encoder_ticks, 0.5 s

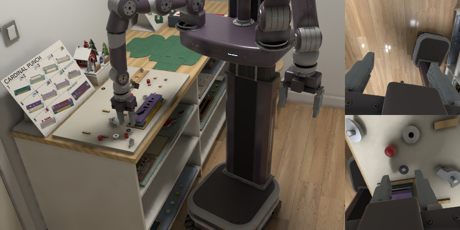R joints 14 76 -9 107 4 7 -33, 427 -278 65, 0 1 -100, 26 -97 -1, 42. L joints 38 20 15 102 0 42 -38, 365 424 340, 0 0 -100, 0 -100 0, 94. Torso joints 862. Base. Camera 1393 782 1048, -63 -53 -56, -60 80 -7
2207,2909,1948,3263,2099,2122,1668,42,2480,2281,2223,3211,2049,2526,1616,94,862,0,0,2048

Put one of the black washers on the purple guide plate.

2206,2917,1950,3257,2080,2117,1689,32,2479,2281,2223,3211,2048,2526,1616,94,862,0,0,2048
